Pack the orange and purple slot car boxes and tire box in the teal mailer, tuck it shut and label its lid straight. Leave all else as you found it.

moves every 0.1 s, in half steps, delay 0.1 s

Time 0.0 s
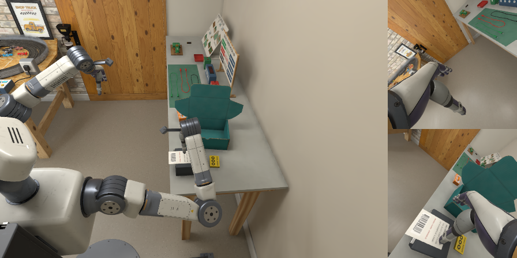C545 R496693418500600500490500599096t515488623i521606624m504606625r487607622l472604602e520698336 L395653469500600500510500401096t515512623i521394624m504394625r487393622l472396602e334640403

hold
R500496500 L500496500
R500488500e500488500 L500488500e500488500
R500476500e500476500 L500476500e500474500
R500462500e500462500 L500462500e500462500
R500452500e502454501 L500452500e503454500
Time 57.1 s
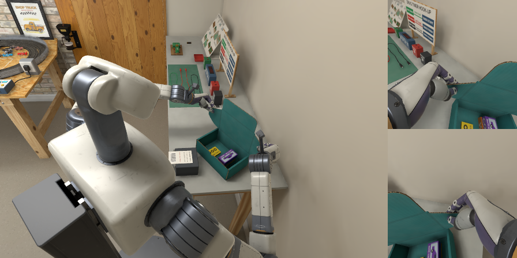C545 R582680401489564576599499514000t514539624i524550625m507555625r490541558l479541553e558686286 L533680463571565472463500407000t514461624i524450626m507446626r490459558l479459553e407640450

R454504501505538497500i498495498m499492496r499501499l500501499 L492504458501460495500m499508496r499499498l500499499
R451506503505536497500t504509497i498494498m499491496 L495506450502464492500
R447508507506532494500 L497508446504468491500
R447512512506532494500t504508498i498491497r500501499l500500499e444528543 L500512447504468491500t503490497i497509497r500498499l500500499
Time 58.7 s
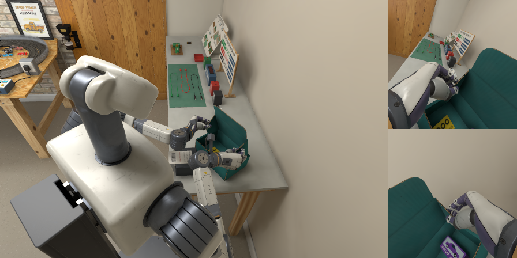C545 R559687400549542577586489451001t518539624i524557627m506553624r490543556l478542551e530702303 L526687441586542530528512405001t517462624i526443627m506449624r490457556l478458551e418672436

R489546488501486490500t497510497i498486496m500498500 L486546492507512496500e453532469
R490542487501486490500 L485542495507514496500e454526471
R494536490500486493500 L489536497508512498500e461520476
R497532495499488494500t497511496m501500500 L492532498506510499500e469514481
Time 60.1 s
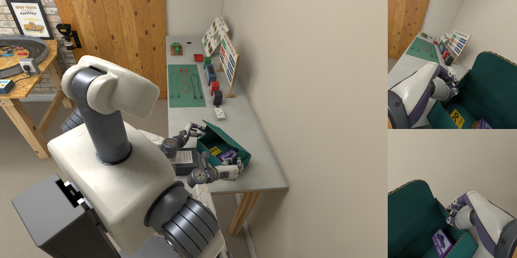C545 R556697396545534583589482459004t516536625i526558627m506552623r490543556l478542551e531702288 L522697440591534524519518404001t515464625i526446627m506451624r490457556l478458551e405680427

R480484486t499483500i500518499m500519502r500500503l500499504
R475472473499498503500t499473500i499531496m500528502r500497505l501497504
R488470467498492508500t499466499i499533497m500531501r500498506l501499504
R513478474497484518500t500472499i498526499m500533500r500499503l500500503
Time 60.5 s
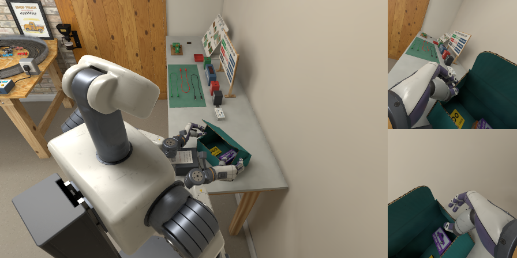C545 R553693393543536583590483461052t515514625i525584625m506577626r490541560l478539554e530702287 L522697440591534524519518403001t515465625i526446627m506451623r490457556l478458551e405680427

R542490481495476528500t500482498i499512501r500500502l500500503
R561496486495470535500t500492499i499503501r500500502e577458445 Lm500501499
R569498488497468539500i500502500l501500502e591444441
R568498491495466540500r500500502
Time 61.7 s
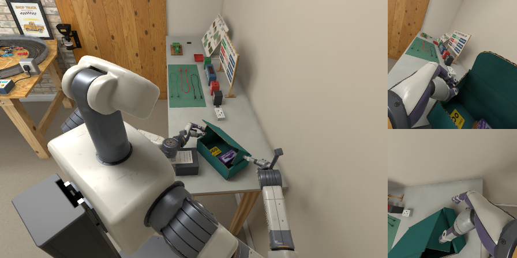C545 R578693395456544579584552518096t515489624i524605625m506604626r490540566l478539560e567672269 L522697440591534524519518403001t515464625i524446627m507450623r490457556l478458551e405680427

R522514570494462545500
R515514567494464542500
R507514561495470535500
R500512548497476527500
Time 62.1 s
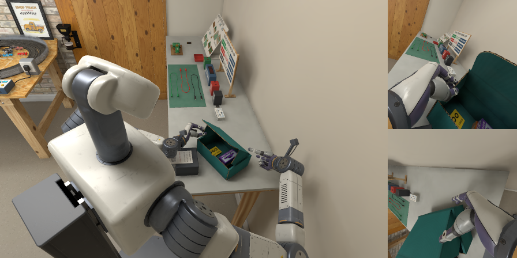C545 R581695407428529563558574533096t515489624i524605625m506604626r490540566l478539560e572670288 L522697440591534524519518403001t515464625i524446627m507450623r490457556l478458551e405680427

R497508527499486514500
hold
hold
hold
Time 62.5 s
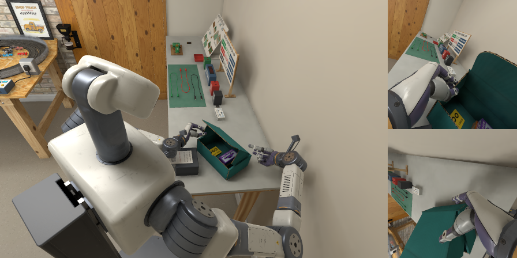C545 R580695412420522556548579538096t515489624i524605625m506604626r490540566l478539560e572670300 L522697440591534524519518403001t515464625i524446627m507450623r490457556l478458551e405680427

hold
hold
R483506510502500499500
R464510521502500496500 Lm499500501
R454514524502500496500
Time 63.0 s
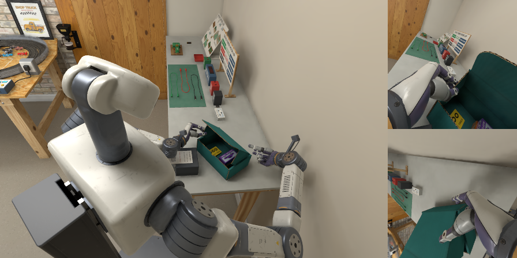C545 R580696412420522556549579538096t515489624i524605625m506604626r490540566l478539560e572671299 L522697440591534524519518403001t515464625i524446627m507450623r490457556l478458551e405680427

R458510519502500496500 Lt499489496i498510496
R468508509503500494500 Lt500496499i499503499m501500499
R477504499504496491500 L501506497t500501500i500499500m501499499
R488504495502498492500 L498504497t500503500i500497500m501497499
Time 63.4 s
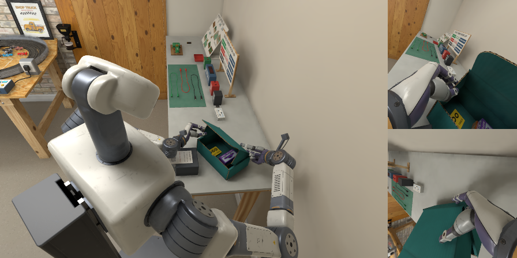C545 R572698416421524556551577539096t515489624i524605625m506604626r490540566l478539560e570673300 L522697440591534524519518403002t516465625i525446627m506450624r490457556l478458551e405680427

L495500496t500505500i500495500m500495500
L481486488t500510500i500486499m500487501r500502504l500501504
L466468480t499494500i499500499m500501502r500503511l501503509
L462448490498508508500t499492500i499505499m500502502l501502508
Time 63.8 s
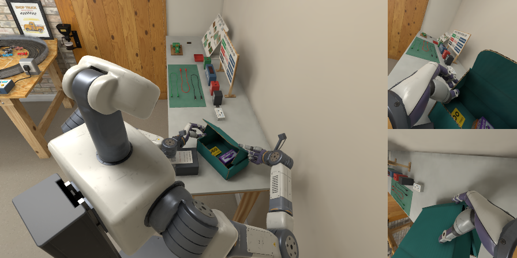C545 R570698416421526556554574541096t516489624i524605625m506605626r490540566l478539560e570674299 L521697439591535524518518403010t516469625i525441627m507446623r490457556l478458551e404680428

L471432505494516517500i499504499e462436542
L484416525490524527500t500493500m499505500r500500501e466406561
Rt499501500 L492406534485530534500t500494500e470386565
L499400538484534537500t500497499i500502499m500502499e477378561
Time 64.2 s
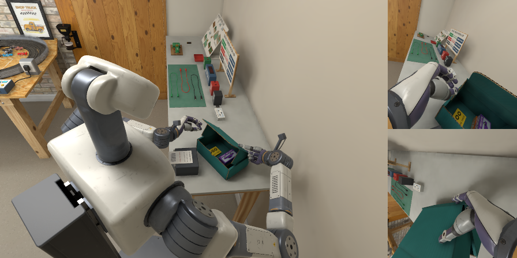C545 R570698415421526556554574540096t516489624i524605625m506605626r490540566l478539560e570674299 L514684439588545514508515402004t515462625i524440626m506447626r490460566l479461559e397669434

Rt498501500 L503400537482536538500t501495498i500506499m500503498r500500499l500500499
L512408532482534538500t501491496i499508498m500505497r500500497l500500497
Rr500501501 L525412527484534537500t501488495i499507498m499506497l501500497
L537424509483534535500t500495498i500501500m500503499r500500497l501499497
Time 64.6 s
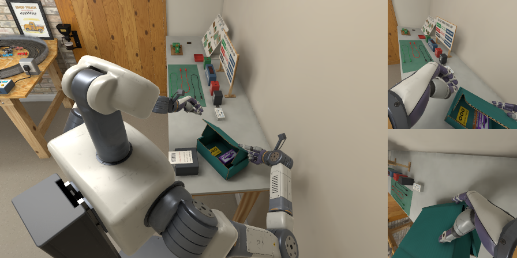C545 R570698415421526556554574540096t516489623i524605625m506605626r490540566l478539560e570674299 L514666445575566489483503401000t515457624i523445624m506449625r490460565l478461558e394647445

L546436492483534535500t500499500i500499501m500502500r500500497l501499498
L544458464484534537500r500500497l500499498
L537478440483536539500r500499498
Rt498501500 L527496418483538539500e587472510
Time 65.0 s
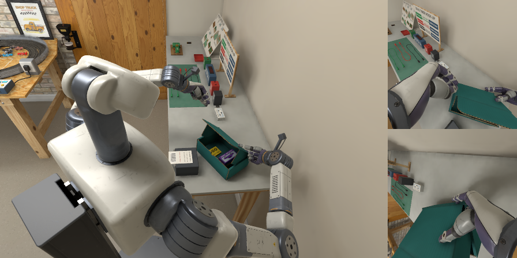C545 R570698416421526556553574540096t515489623i524605625m506605626r490540566l478539560e570674299 L521653443553579467463487408000t516458624i523445625m507449626r490460561l479460555e408637450

L520506406483536539500t500497499i500501500e588472505
L516514403482534538500
Rr499500501 L515516402482536538500
Rt498501499 L516514403482536538500
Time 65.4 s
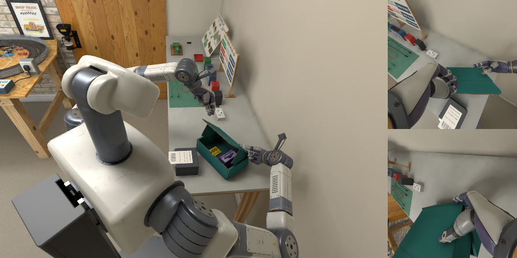C545 R570698416421526556554574540096t515489623i524605625m506605626r490540566l478539560e570674299 L524654425520583449448465422000t516458624i523446625m506449626r490459560l479460554e425632452

L516514403485536538500l500500501
Rt498503500r500501501 L516516403485534538500
Rt497505501 L517518401484534537500
L516518399482534538500
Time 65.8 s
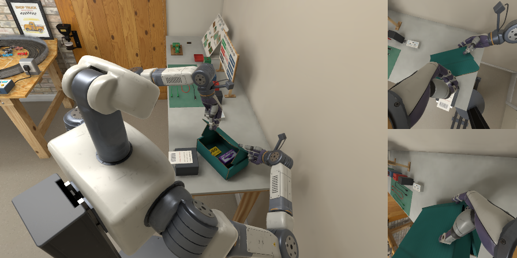C545 R570698415421526556553574540096t516489622i524605625m506605626r489540566l478539560e570674299 L526657405485578439443443441000t516458624i523446625m506449626r490459560l478460555e444630448

L515516402484534537500
L510510432489524525500
Rm500499499 L505506469495512512500
Rr501501501
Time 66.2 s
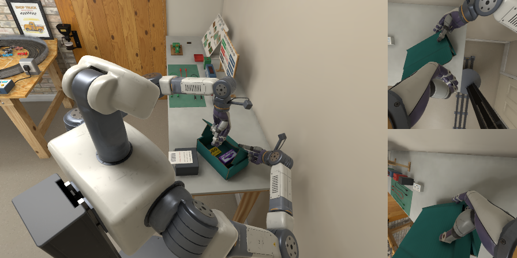C545 R570698415421526556553574540096t516492623i524605625m506605626r490540566l478539560e570674299 L528659387455564438448425459000t516458624i523446625m506449626r490459560l478459555e463631440

hold
hold
Rm500501501
hold
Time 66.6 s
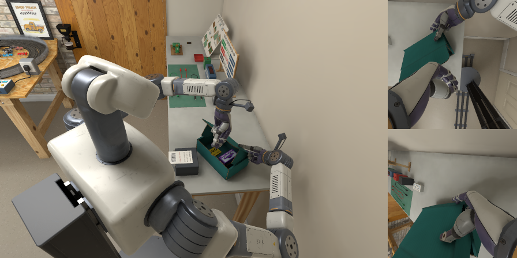C545 R570698416421526556554574540096t515493623i524605625m506604625r491541567l478539560e570674299 L528659386454564438449424460000t516458624i523446625m506449626r490459560l478459555e464631439

Rt498501500r499500500 L503500501
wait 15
Rr501500500
hold
hold
Rr500501500
hold
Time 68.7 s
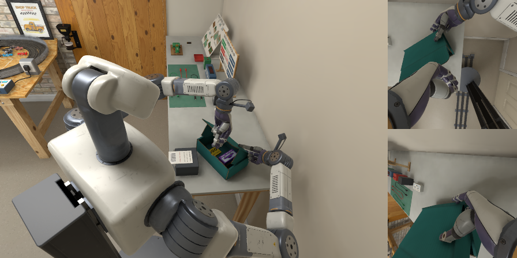C545 R570698415421526556553574540096t516493623i524605625m506605626r490540566l478539560e570674299 L528659386454564438448424460000t516458624i523446625m506449626r490459560l478459555e464631439

hold
hold
Rr499500501
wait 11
Rr501500501
hold
Rt497502500
Rr500501501
hold
hold
Rt497501500
Rr499501500
hold
hold
hold
R498502501502498499500 L501522502
Rr500500501 L502542503
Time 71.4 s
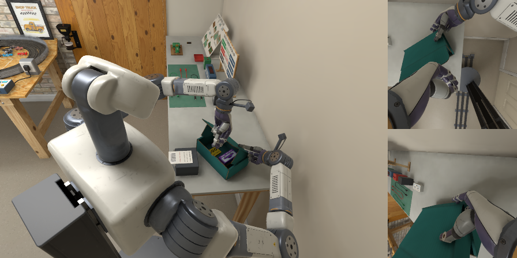C545 R570698415421526556553574540096t515493623i524605625m506605626r490541566l478539560e570674299 L528659386454564438448424460000t516458624i523446625m506449626r490459560l478459555e464631439

L501552502
L497546499
L496540498
L498540501502498496500m500501499
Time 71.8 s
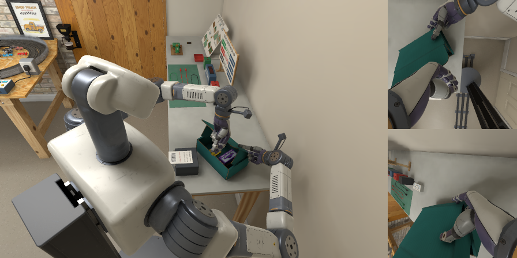C545 R570698415421526556554574541096t515494623i524605625m507605625r490540567l478539560e570674299 L528668386454564438448424460000t516458624i523446625m506451625r490459560l478459555e463636439

Rt498500500m499497500 L501542502504500495500e489512504
Rt499500500r500500499 L501544502505500493500
R498506501m496492501 L501546502505500493500t499496499
Rm495490502 L500550500505500493500
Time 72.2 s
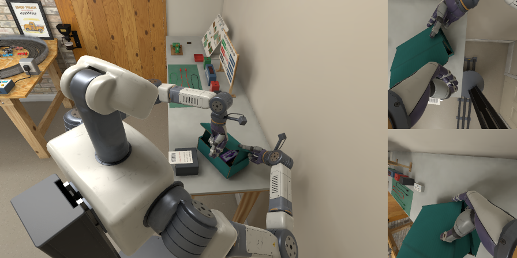C545 R570698416422526556554573541096t514494624i524605625m510612623r490540566l478539560e570674299 L526675385458569441444429456000t516458624i523446625m506452625r490459560l478459555e460638440

Rm495487502 L500554500505502493500
Rt500499500m494485503 L503556501507502492500
Rt499500500m494484503 L506560506507502492500
Rm493482503 L513560511505502493500
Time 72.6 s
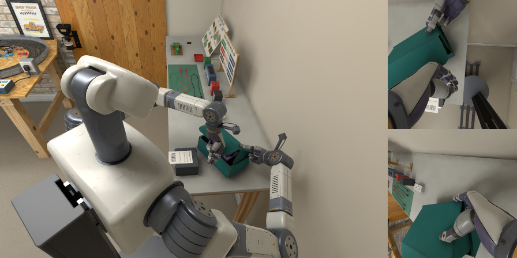C545 R571698416422526556554573542096t517493623i524605625m509611624r490540566l478539560e570674299 L525685384464576446440436452000t516458624i523446625m506451625r490459560l478459555e457642441

Rm494483502 L522554522505502493500
Rt495503500 L531540533506500490500
L528518541512500481500
Rt496502500m499490501r500500501 L525498543520500475500t500497499
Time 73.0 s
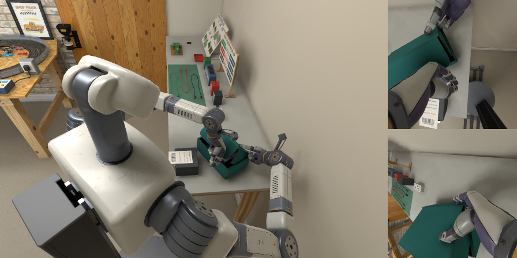C545 R571698416421526556554573541096t516493623i524605625m504602626r490540565l478539560e570674299 L530694389469580449435443450000t516458624i523446625m506451625r490459560l478459555e455647440

Rm499491501 L521490536527500466500
Rm500492500 L521494525530500460500e477490513
Rt497501500m500493500 L519498517533500456500
Rm500494500r500501501 L520500514534500458500
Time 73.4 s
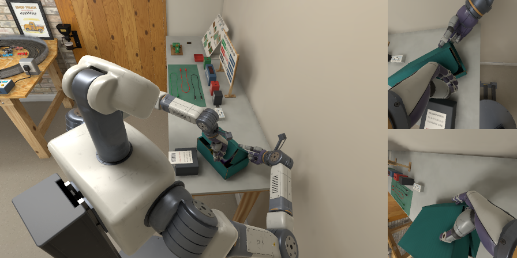C545 R570698416421526556554574541095t516493623i524605625m504601626r490540566l478539560e570674299 L535694396489593465425470441000t516458624i523446625m506451625r490459560l478459555e451645443

Rm501495500 L517504513534500458500
L517508513533500456500m499500500
Rm501496501 L513514511534500455500
Rm500497501 L511518507534500455500e479540491
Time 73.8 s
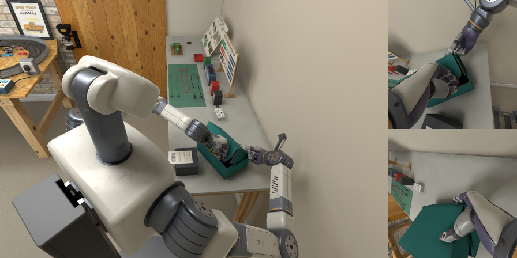C545 R570698416421526556554574541094t516494623i524605625m506601625r490540566l478539560e570674299 L539695399518598488421507439000t516458624i523446625m506451625r490459560l478459555e447648443

Rm500498501 L509522504534500458500e481546488
L508522502530500460500e482548485
Rm500499500 L504518500519500473500e487534489
L503510501509500488500t499496499e494516494
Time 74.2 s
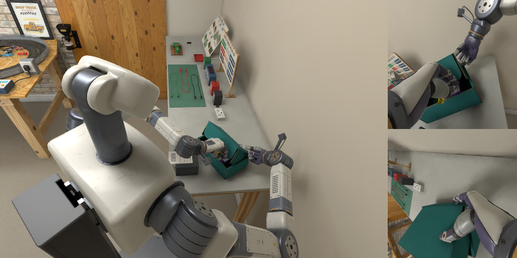C545 R570698416421526556554574541094t516494623i524605625m506601626r490540566l478539560e570674299 L541697400542591506427538443000t516458624i523446625m505452625r490459560l478459555e443657441

Rm500500499
Rt497500500m500501500
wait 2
Rm500501500
Rm500502500
hold
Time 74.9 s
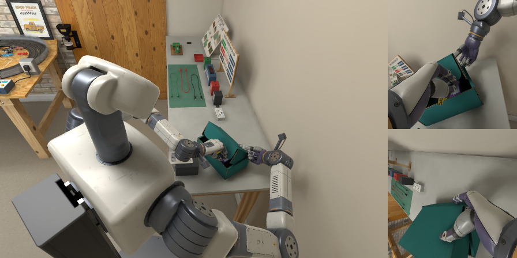C545 R570698415421526556554574541095t515495624i524605625m506604626r490540566l478539560e570674299 L542698400547588510429544445000t516457624i523446625m505451625r490459560l478459555e442659440

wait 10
Rt498500499
hold
Rt498500500
Rt498501501
hold
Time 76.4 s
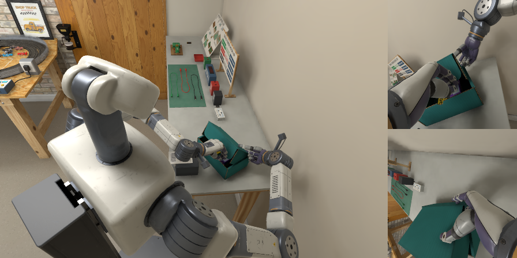C545 R570698415421526556554574541096t515494623i524605625m506604626r490540566l478539560e570674299 L542698400547588510429544445000t516457624i523446625m505451625r490459560l478459555e442659440

hold
Rt498500499
Rt498499499
hold
Lm501501499
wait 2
Rt499500500r500501500
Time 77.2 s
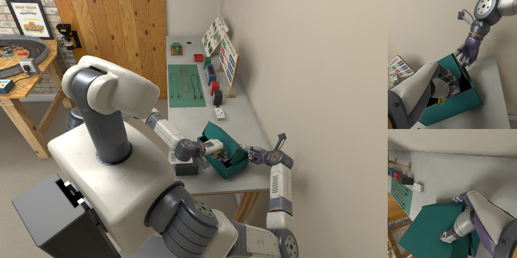C545 R570698415421526556554574541096t515494623i524605625m506604626r490540566l478539560e570674299 L542698400547588510429544445000t516457624i523446625m506451625r490459560l478459555e442659441

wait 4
Lm499500500
Rr501500500
hold
R498504501502502499500 L499504503500502500500
R501508502507504489500r500500501 L498508508500506500500
R500510500512506477500 L496512509500508500500
R496510498513502474500e499504473 L498508508500506500500
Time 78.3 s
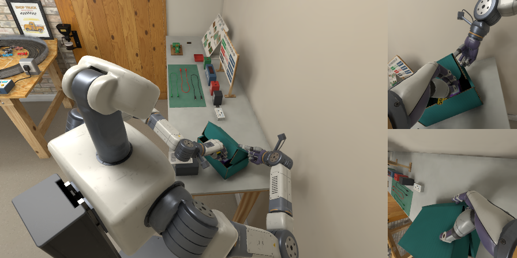C545 R570698416423527557556572542096t516493623i524605625m506604626r491540565l478539560e569674298 L541699400547588509428544446000t516457624i523446625m505451625r490459560l478459555e441659441

R492510498513498474500r499500501 L500504504
R491512496510496473500t495502500
R489514497509494472500t494502500 L501500502
R488516495509494472500t492502500 L497498499
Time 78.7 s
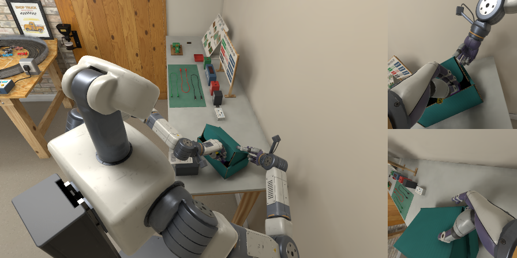C545 R570700415428535560567557547096t521492623i524605625m506604626r490540566l478539560e569675293 L541700401547588508427544448000t516457624i523446625m505452625r490459560l478459555e439658442

R486518496509494467500t489502500 L489496493
R488516495508494461500t486502500 L470486480
R487514494506492455500t485502500 L449478479500502500500t500498499m500498500r500500501e474494508
R492508493506494455500t489502500r500500499 L432482497502504496500t500504499i500497500m500494500r500500502l500501501e442486519
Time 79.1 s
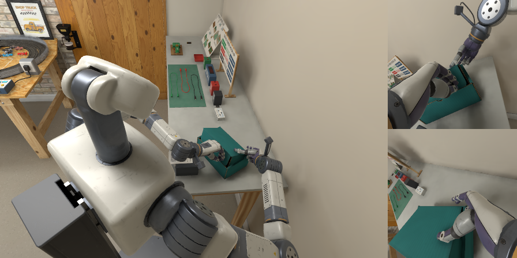C545 R568702414434546559575540553096t519493623i524605625m506604626r490540567l478539560e568676290 L538699399547588508427544448000t516457624i523446625m505451625r490459560l478459555e438659441

R491504492506494458500 L421490527507508492500t499513500i501491500m501487500l501502503e405480524
R493506492503496461500 L414502556509510488500t499516500i500488500m501484500r500500502l501501504e370474523
R495506496503498466500 L413506573510512485500t499513501r500500502l501501502e350464516
R498508497504498470500t496500499 L412508580510512485500r500500502l500500502e345456503
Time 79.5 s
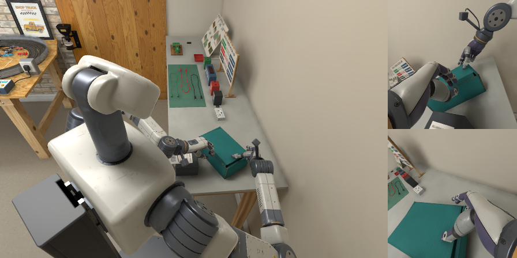C545 R567703413447561559581517557095t513495624i524605625m506604626r490540566l478539560e567677288 L523697403552585510427550453014t515467624i524438625m506438625r490459562l479461558e421656445

R498508497505498476500t497500499 L411510583510512485500r500500502e346454489
R501508497506500483500t498500499 L412510580510512485500r500500502e357454476
R502500496506500490500t498500500 L411510574510512485500e370456466
R508480493502498496500t498500500 L412506555512512484500e389458462
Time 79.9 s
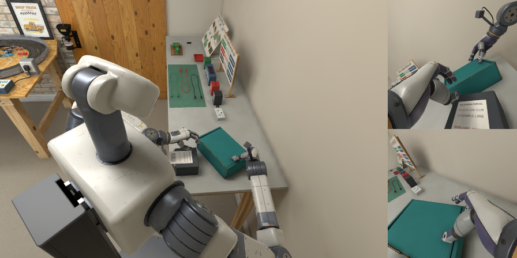C545 R567704412456567560582502558095t513494623i524605625m506604626r490540566l478539560e565679286 L506698419561578511430561463026t515474625i523433625m506433625r490459565l479461560e392647444

R514464492496494498500t498500500 L414502526513512486500
R516458496493484492500t502498501 L419496484513512486500
R514468497489470485500t503496501 L423490450510512485500
R512478498487456477500t503496500 L424488424512514484500
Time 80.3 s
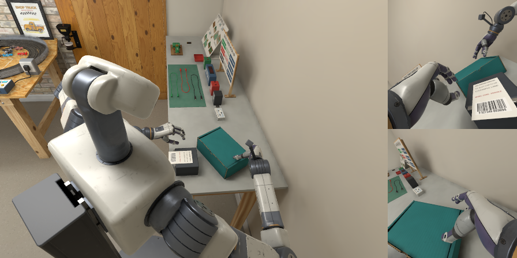C545 R568700411456568558580500560095t512494623i524605625m506604626r490540566l478539560e569674285 L491698426569572512433569472026t515474625i523433625m506433625r490459566l479461560e372639436

R512482498485450474500 L426492415512514484500
R509484500485448474500 L433508423512514484500
R507486500485450474500 L446532441511512482500
R505488501487452473500 L463566468511512482500
